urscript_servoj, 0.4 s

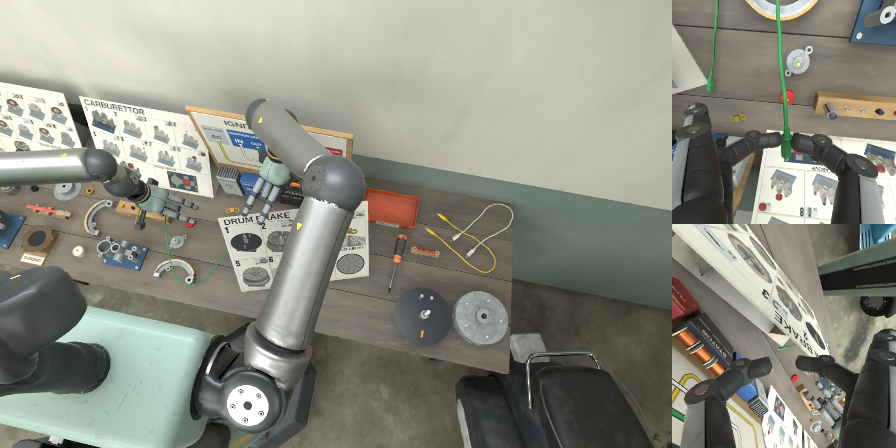R joints 118 15 -130 83 -64 52 -5, 525 -109 296, -35 10 -93, -87 33 37, 24, tips 0 -22 129, 23 100 132, 0 20 130, -23 103 129. L joints 104 50 -123 118 -59 -8 63, 484 244 160, 14 -6 -99, 2 100 -6, 7, tips 0 16 128, 23 -89 140, 0 -9 131, -23 -77 145. Torso joints 848. Base. Camera 115 -355 1208, 37 7 -93, 19 -98 0
servoj([2.0586, 0.2537, -2.2763, 1.4497, -1.1212, 0.9038, -0.0877]) # right
rq_move(207) # right
set_thumb([0.000, -0.022, 0.129]) # right
set_index([0.023, 0.100, 0.132]) # right
set_middle([0.000, 0.020, 0.130]) # right
set_ring([-0.023, 0.103, 0.129]) # right
servoj([1.8166, 0.8744, -2.1547, 2.0528, -1.0342, -0.1434, 1.0944]) # left
rq_move(240) # left
set_thumb([0.000, 0.016, 0.128]) # left
set_index([0.023, -0.089, 0.140]) # left
set_middle([0.000, -0.009, 0.131]) # left
set_ring([-0.023, -0.077, 0.145]) # left
set_torso([0.848])
set_base([0.000, 0.000, 0.0000])

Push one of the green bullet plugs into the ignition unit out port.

servoj([2.0932, 0.1782, -2.4003, 1.4021, -1.1834, 0.9799, -0.6040]) # right
rq_move(206) # right
set_index([0.023, 0.103, 0.128]) # right
servoj([1.8182, 0.8749, -2.1542, 2.0536, -1.0356, -0.1419, 1.0949]) # left
rq_move(255) # left
set_thumb([0.000, 0.012, 0.126]) # left
set_index([0.023, -0.088, 0.141]) # left
set_middle([0.000, -0.003, 0.127]) # left
set_torso([0.847])
set_base([0.000, 0.000, 0.0002])
